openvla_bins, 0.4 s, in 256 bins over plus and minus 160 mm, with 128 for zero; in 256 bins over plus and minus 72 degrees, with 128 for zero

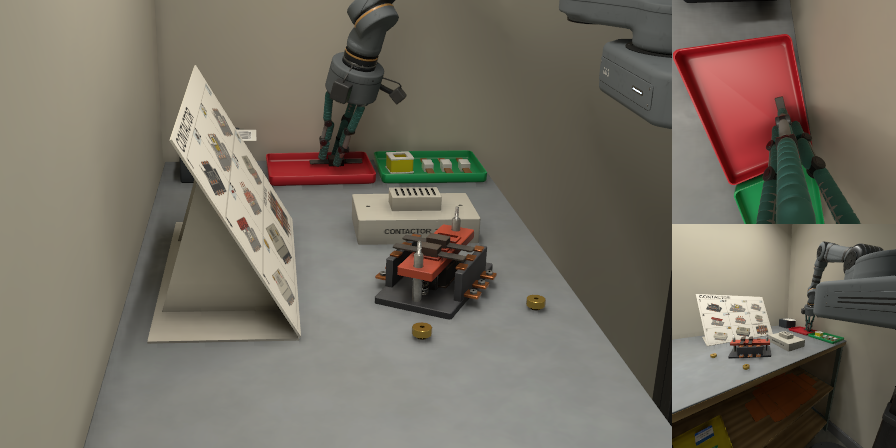R -7 -136 1888, -25 81 54, -57 -57 59, 21. Base. Camera 1427, 1 -93 -36

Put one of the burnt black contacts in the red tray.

128 128 128 128 128 128 72 128 128 128
